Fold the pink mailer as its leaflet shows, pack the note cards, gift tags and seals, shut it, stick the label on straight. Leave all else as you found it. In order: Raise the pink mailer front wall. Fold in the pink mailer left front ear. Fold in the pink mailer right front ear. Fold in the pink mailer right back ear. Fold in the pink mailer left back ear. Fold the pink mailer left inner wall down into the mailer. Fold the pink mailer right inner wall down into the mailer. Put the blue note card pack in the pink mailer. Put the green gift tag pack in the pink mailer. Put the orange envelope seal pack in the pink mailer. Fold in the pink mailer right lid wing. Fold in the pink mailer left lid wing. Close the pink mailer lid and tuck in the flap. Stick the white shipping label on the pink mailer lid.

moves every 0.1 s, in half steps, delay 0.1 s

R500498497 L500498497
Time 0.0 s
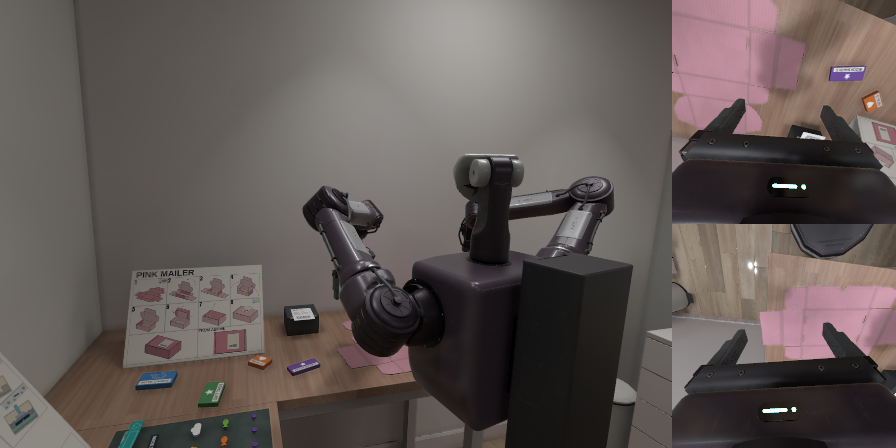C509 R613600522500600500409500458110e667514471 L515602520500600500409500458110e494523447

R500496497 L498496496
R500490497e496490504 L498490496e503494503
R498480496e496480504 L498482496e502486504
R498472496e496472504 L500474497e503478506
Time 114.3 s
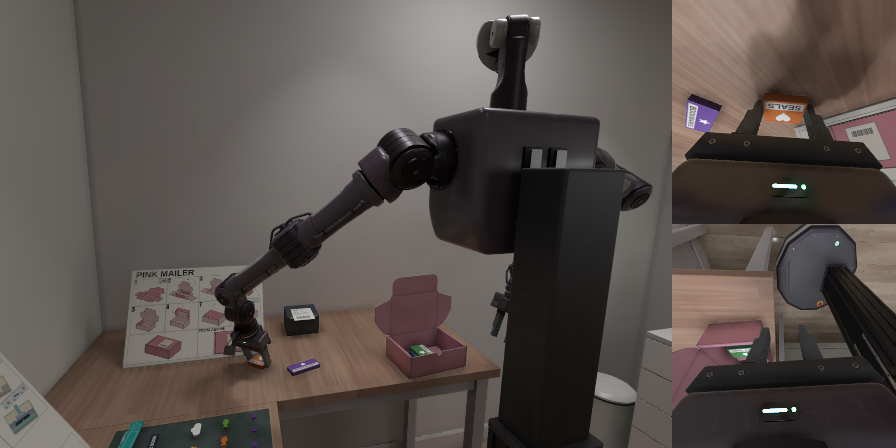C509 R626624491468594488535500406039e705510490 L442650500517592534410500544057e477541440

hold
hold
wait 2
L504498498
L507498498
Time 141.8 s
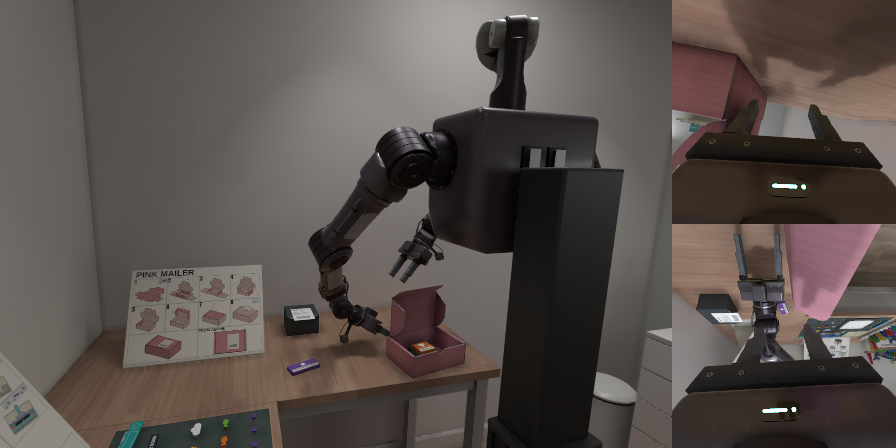C509 R551587522441577475538500408055e664520521 L550641532580555524463513592072e496548460

R510526477 L510500480500494500500
R510526477 L508500485500496500500
R512520478501500501500e507504495
R519522464506500503500
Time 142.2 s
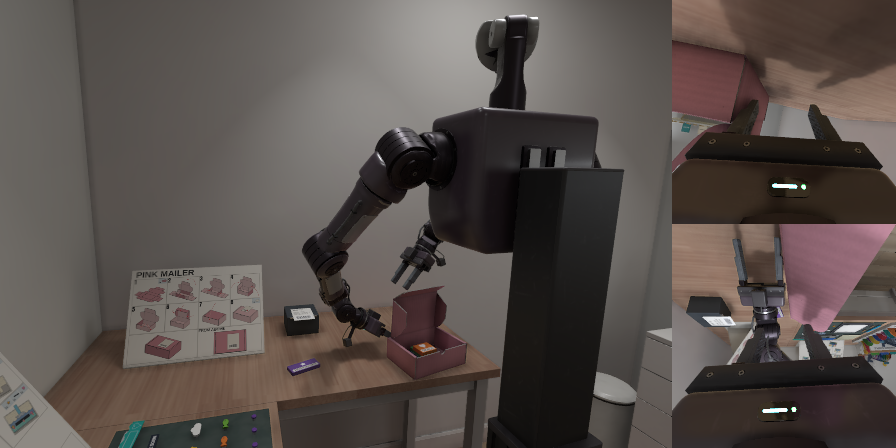C509 R553593517441577474541500409055e666522520 L551641529579555528459513590072e493550453

R526526448510500504500
R528536439512500505500
R527544441512500505500
R522550449512500505500
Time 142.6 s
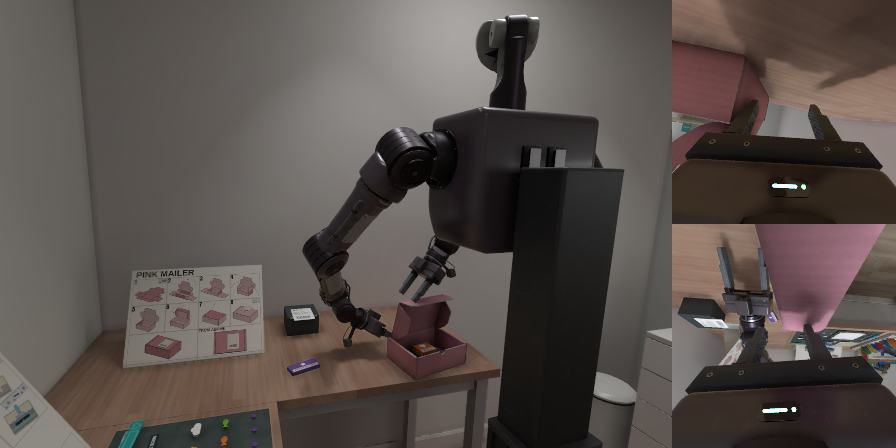C509 R558599507439577479540508409055e672525516 L551642529579555528459513591072e493550453

R516554461510500504500
R510554474509500505500
R505552486509500505500
R504550490510500504500e498518490
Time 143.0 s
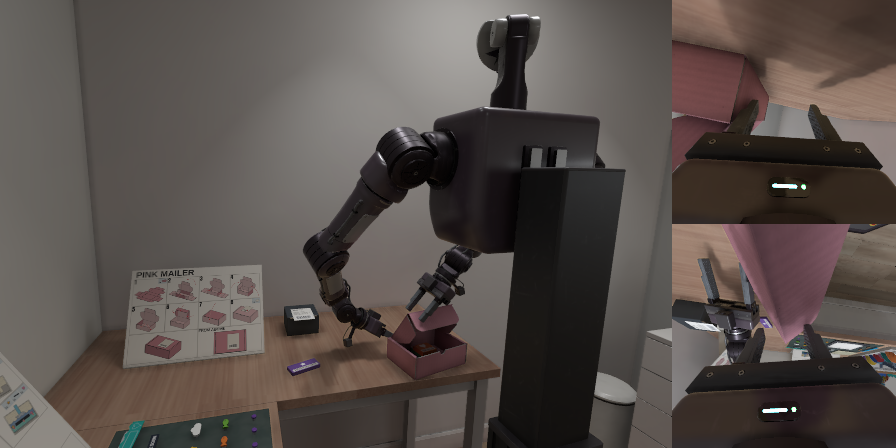C509 R562610499436576484540515410055e676530510 L551641529579555528459512591072e494550453

R505548491512500505500
R504548490512500505500
R505548491514502505500
R503550497516502506500
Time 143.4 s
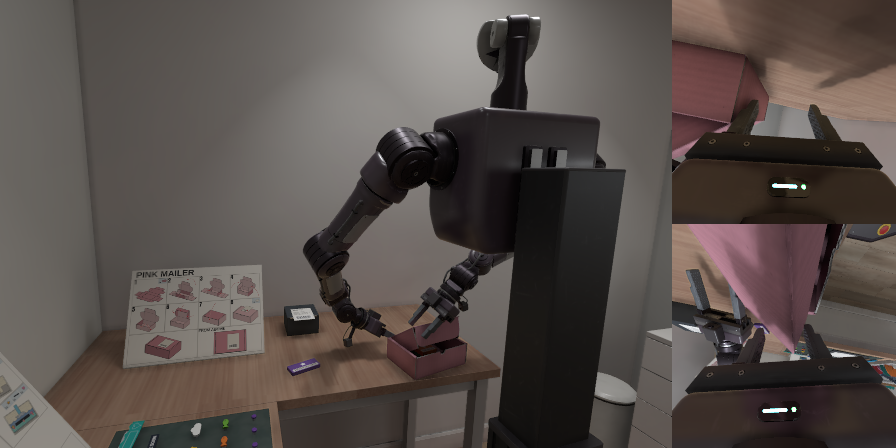C509 R563621495434574489541523411056e677534507 L551641529579555528459512591072e493550453

R500550500514502505500
R499530504510502504500
R499514504504502501497
R498508509501502499496
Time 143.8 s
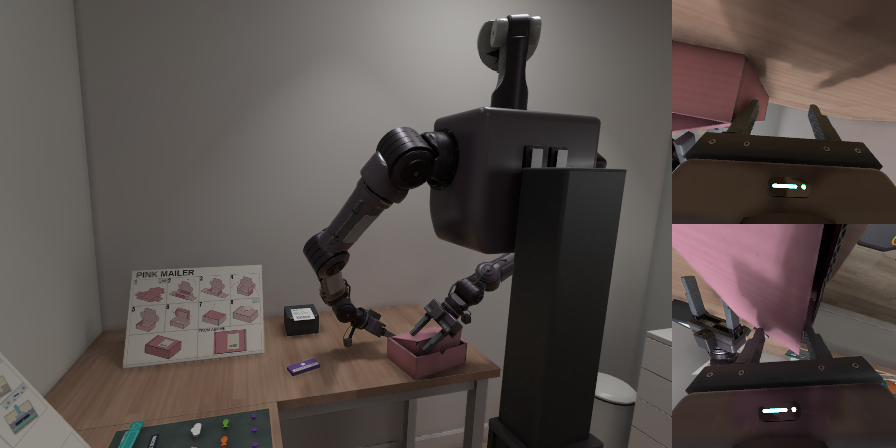C509 R564628493431572495539532414056e677539503 L551641529578555528459512591072e494550453

R498506509500502497508
R498504509
hold
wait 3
R504502493491500495524
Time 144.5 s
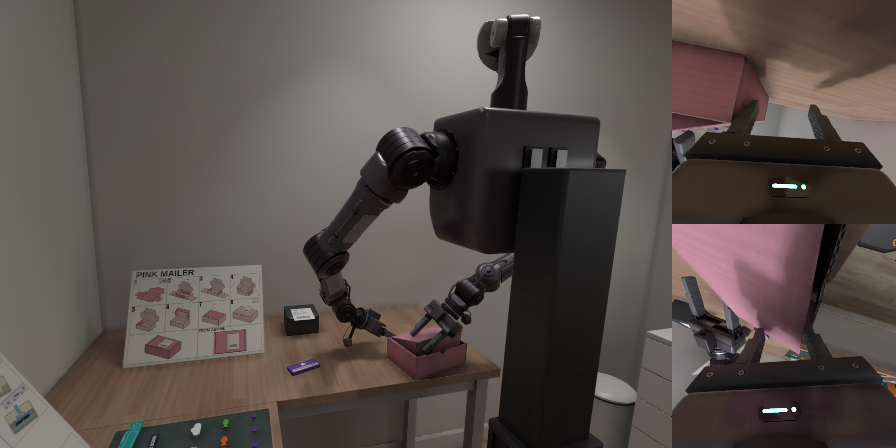C509 R564629493431573496539532414056e677539503 L551641529579555528459512591072e494550453

R510500480483500492500
R509502478480502493500
R506508481481500491500
R509516481478498488500e478500515
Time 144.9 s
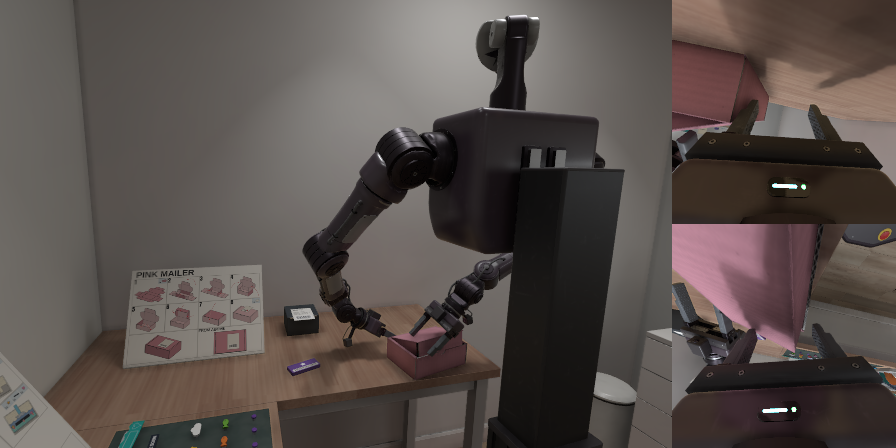C509 R565629491434574489539522411080e677539503 L551641529579555527459513591072e493550453

R508516485477500490500e478500515
R506516487480500490500
R505516488483500492500
R503516494490500496500
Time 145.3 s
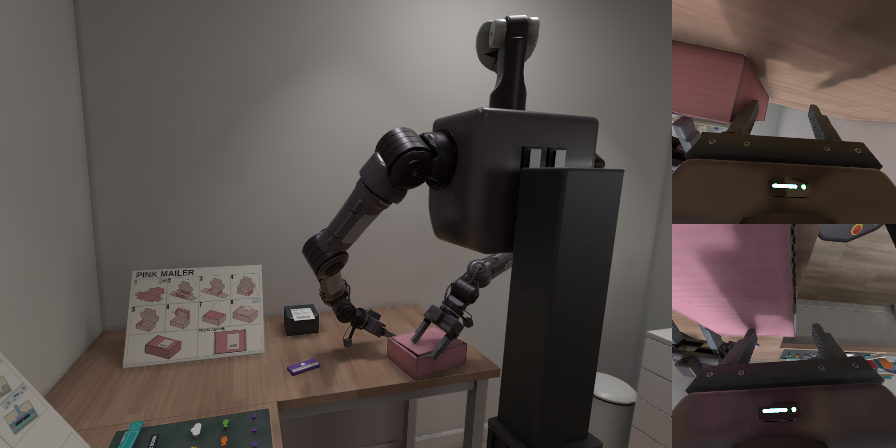C509 R566632488440577478541505409080e673539506 L551642529579555528459513590072e493550453

R503516494
R501514496
hold
hold
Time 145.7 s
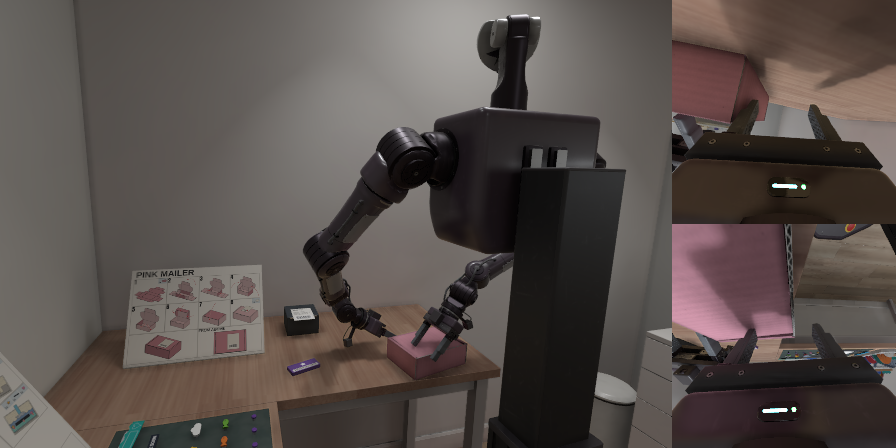C509 R567633488440576475540502409080e672540505 L551641529578555528459512591072e493550453

R501502496 L470470494
R503484494 L440440489
R501446496 L424430488
R499414499499500499500 L436434488
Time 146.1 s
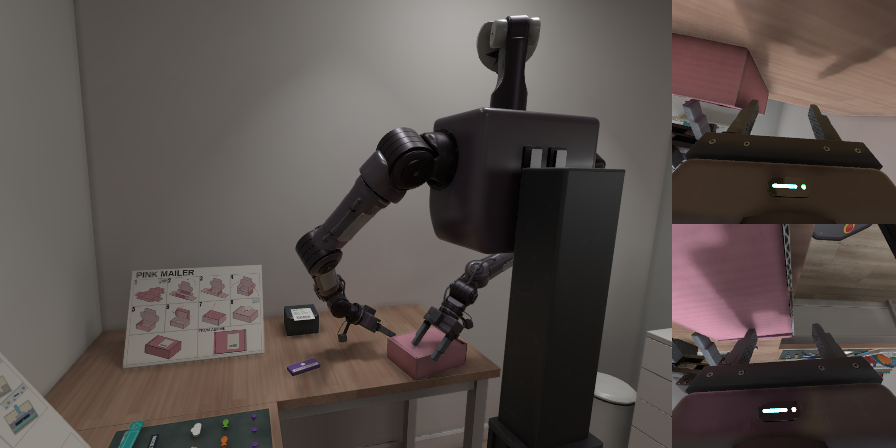C509 R567632488441576475541501409080e672539506 L545635528578555528459513590072e487548449

R501440499 L463458493
hold
R501498501 L503498500
hold
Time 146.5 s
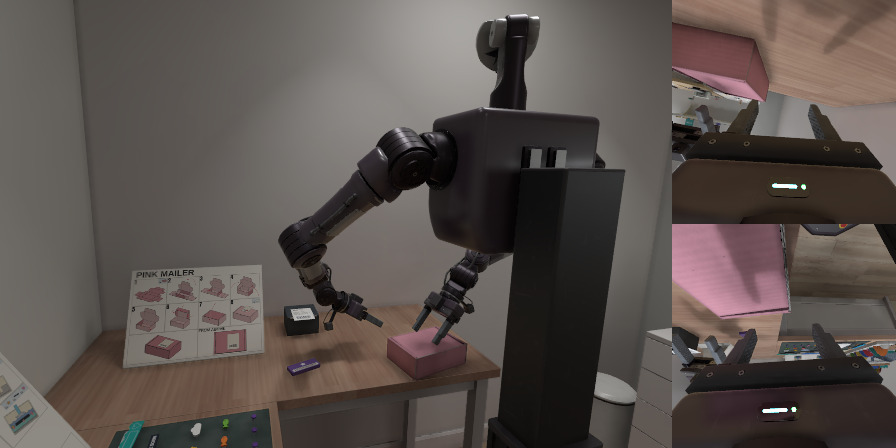C509 R567620487441577474541500409080e676535507 L535626526579555528459512590072e480543445

hold
hold
R548504503504500493460e524478500 L486496509512496511500
R597506512508498485500 L471494523521492522500
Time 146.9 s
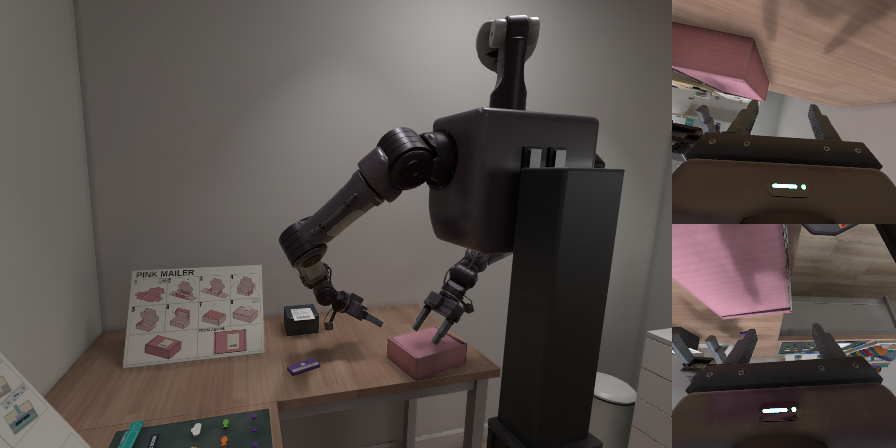C509 R567620488441577474541500409080e676535507 L536626527579555528459513590072e480543445

R613506516506498484500 L466492526525492526500
R613508513506498484500 L467490524525492526500
R613508516508498483500 L466490526525490526500
R610506516508498483500 L465490527525490526500
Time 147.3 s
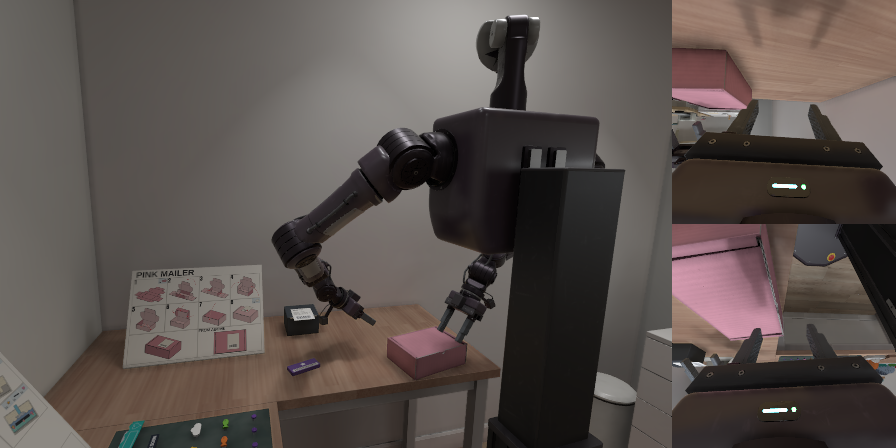C509 R589622491451584478542500409057e688525504 L528625532566562542454489588072e477541438

R608506517509498484500 L463490526524492524500
R610506516508498483500 L463490523524492524500
R611506514506500484500 L467488519527490524500
R601506513508500485500 L471488514527490524500
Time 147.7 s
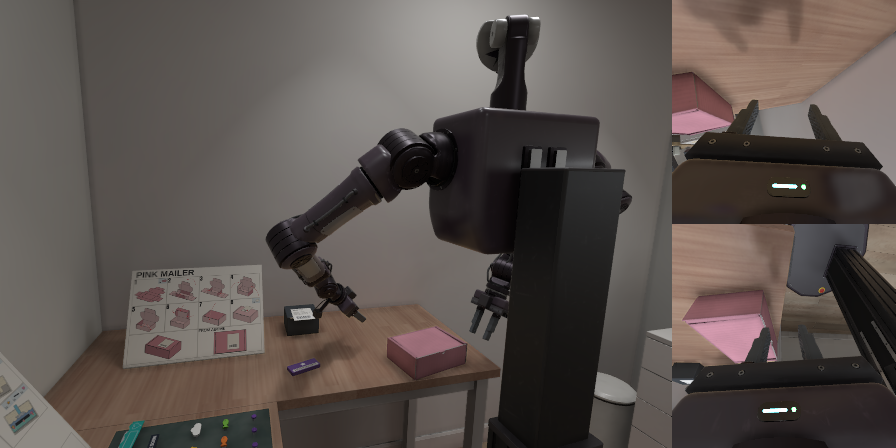C509 R614623495463591482543500410040e700516496 L520623538550564558453464581072e475540433

R563504505 L472486510525492526500
R520500502501500496500 L471486506524492524460
R500500500 L475488501524492524460
L476488497525490526460
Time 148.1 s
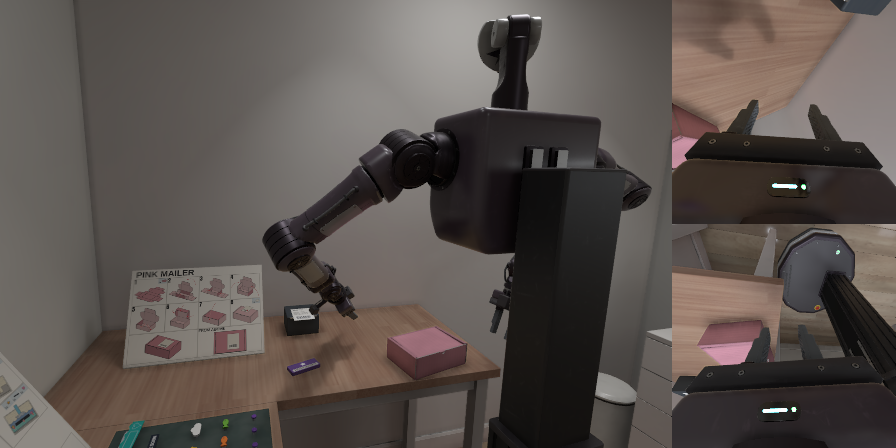C509 R629624497469594486543500410040e705510491 L514620541534559573457441568072e474540427

L477486490527490524500e500500479
L482484484527492524500
L485484478524492524462
L487484472524490524500
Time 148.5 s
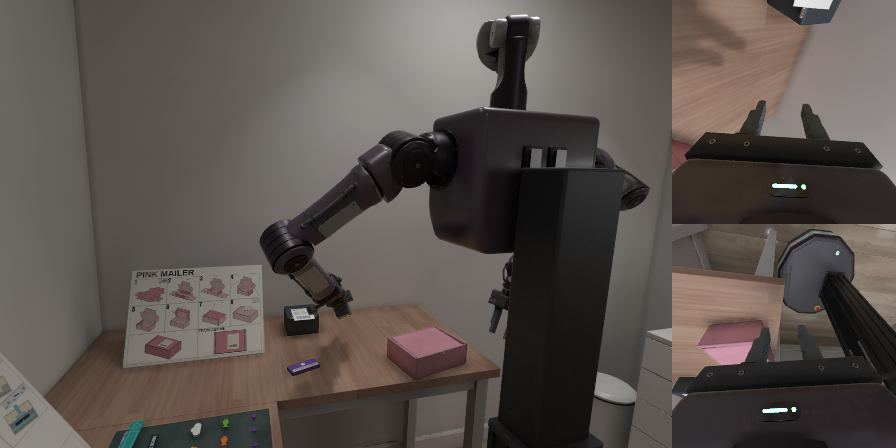C509 R628624497469594486543500410040e705510491 L508617539517548586468420550036e474540420

L487482469527490524500
L490482467527492524500
L491482465525492526500
L493482464525490526500
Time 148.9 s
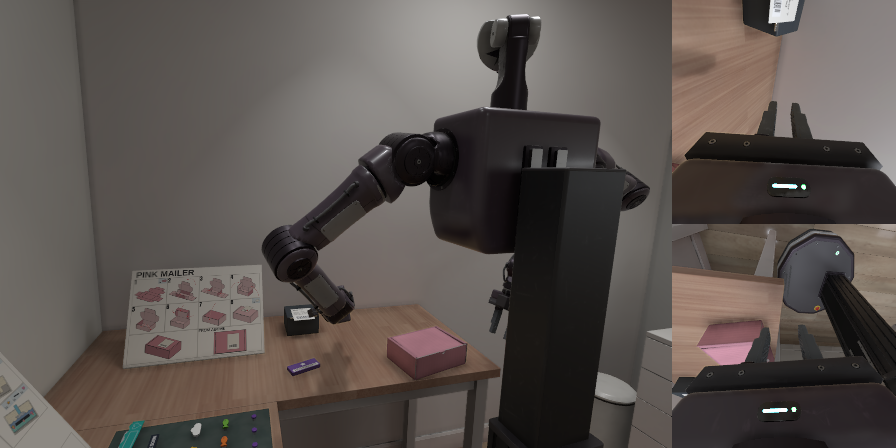C509 R628624497469594486543500410040e705510491 L506614533504534594480408535020e476542416

L491482462527490524500
L491482465524492521500
L496488478515496513500
L498496493506498505500
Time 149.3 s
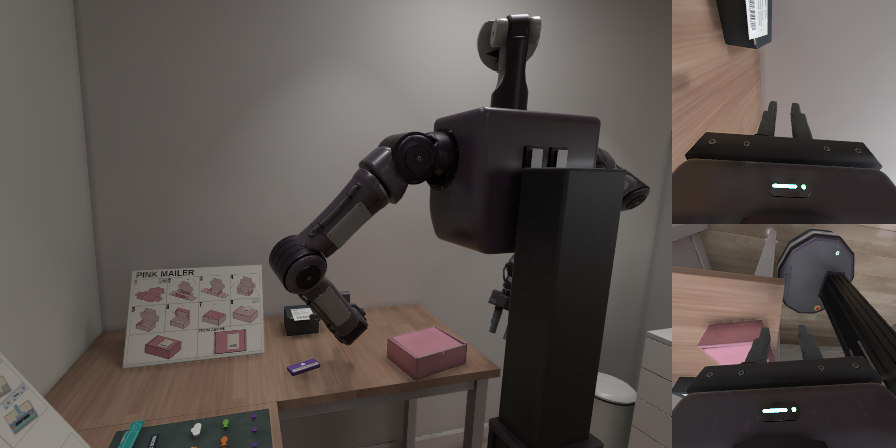C509 R628624497469594486543500410040e705510491 L504610525493517598497401516020e481546412

hold
hold
hold
hold
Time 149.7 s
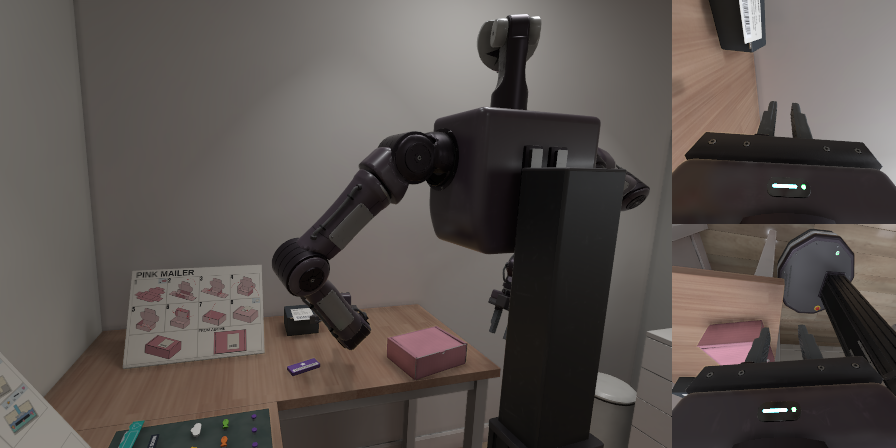C509 R628624497469594486543500410040e705510491 L504610524492514599499401514020e482547412

hold
L499500499
L499500499
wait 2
B503503501
B512511504
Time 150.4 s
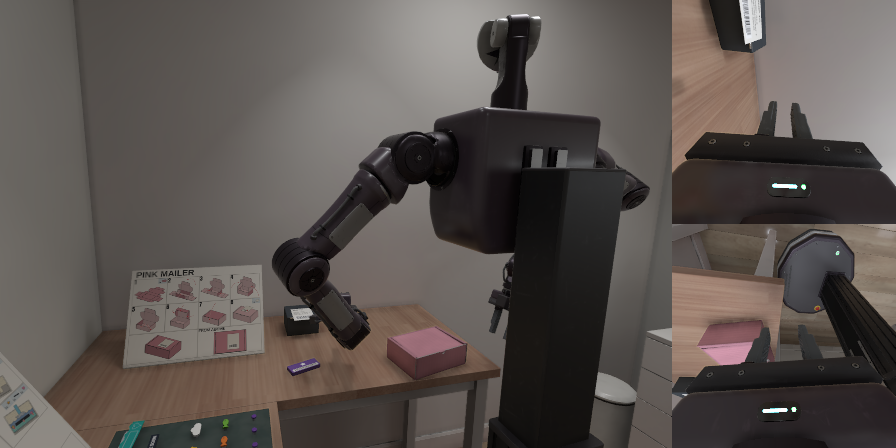C509 R628624497469594486543500410040e704510492 L504610524492514599499401514020e481547412

B524522507
B531529510
B532529510
B526523508
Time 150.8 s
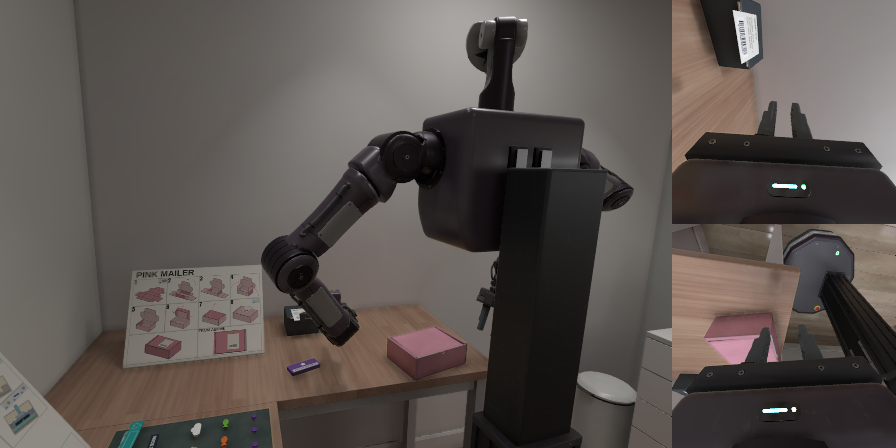C509 R617624503469594485545501410040e693511500 L492609528490514599499401514020e471547416

B514513505
hold
hold
hold
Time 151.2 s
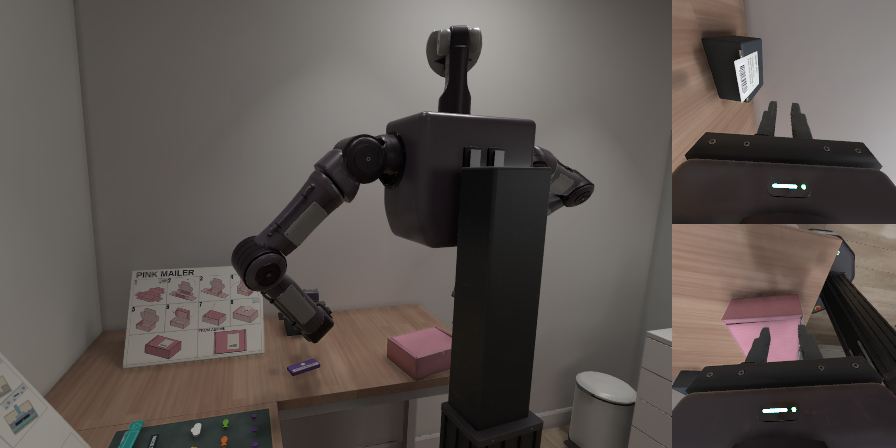C509 R604624511471594484546500411040e683510506 L479611533489514598498401514020e463547418

hold
hold
hold
hold
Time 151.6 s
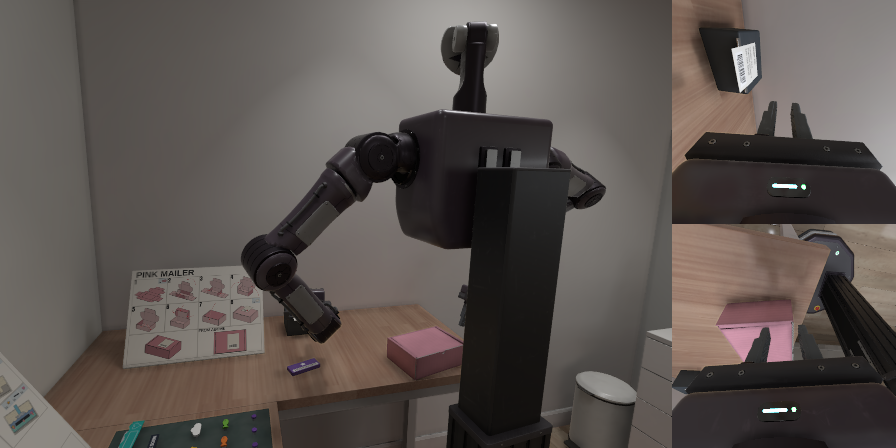C509 R608624509470594485546500411040e684510506 L482610532488514598499401514020e464547419

hold
hold
L501502499
L487536505
